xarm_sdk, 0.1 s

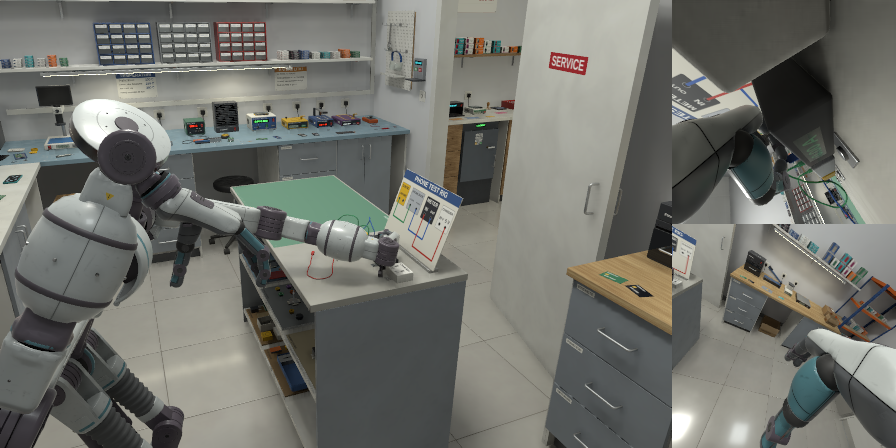R 385 -558 1402, 0 0 -100, 100 0 0, 119, tips 21 -14 152, 30 130 154, 6 130 155. L 885 544 976, -45 89 -8, -89 -45 2, 0, tips 22 -48 134, 29 -65 137, 9 -54 87. Base. Camera 488 -1377 1825, 11 92 -38, 99 -12 0
right.set_servo_cartesian([385.1, -558.2, 1402.2, 179.8, -0.2, 90.1])
right.set_gripper_position(850)
right.move_thumb(21.3, -13.6, 151.9)
right.move_index(30.0, 129.6, 153.6)
right.move_middle(5.7, 130.2, 154.5)
left.set_servo_cartesian([884.5, 544.2, 976.4, 167.9, 85.1, -75.4])
left.set_gripper_position(0)
left.move_thumb(21.6, -47.9, 134.3)
left.move_index(28.7, -65.3, 136.8)
left.move_middle(8.8, -54.4, 86.9)
base.move(0.0, 0.0, 0.0)

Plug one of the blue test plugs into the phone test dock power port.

right.set_servo_cartesian([386.5, -556.8, 1402.3, 179.9, -0.2, 90.1])
left.set_servo_cartesian([881.7, 544.6, 967.2, 162.5, 85.2, -80.7])
left.set_gripper_position(1)
left.move_thumb(24.8, -57.6, 129.1)
left.move_index(29.6, -54.1, 129.6)
left.move_middle(8.8, -54.6, 86.3)
base.move(0.0, 0.1, 0.0)
